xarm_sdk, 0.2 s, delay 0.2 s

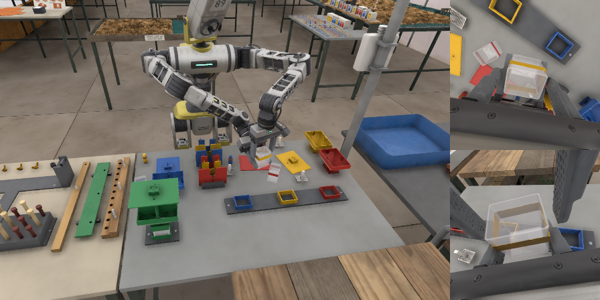R 525 156 961, 84 23 -50, 28 -96 2, 56. L 515 154 1011, 1 -1 -100, 28 -96 1, 76. Base. Camera 1273 -194 1651, -76 20 -61, 23 97 3
right.set_servo_cartesian([524.8, 156.3, 960.8, 177.9, -60.3, 17.9])
right.set_gripper_position(430)
left.set_servo_cartesian([515.4, 154.2, 1011.4, 179.2, -0.4, 16.2])
left.set_gripper_position(589)
base.move(0.0, 0.0, 0.0)

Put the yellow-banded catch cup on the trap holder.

right.set_servo_cartesian([524.8, 156.2, 961.0, 177.9, -60.3, 18.0])
right.set_gripper_position(393)
left.set_servo_cartesian([515.4, 154.1, 1011.4, 179.1, -0.5, 16.2])
left.set_gripper_position(419)
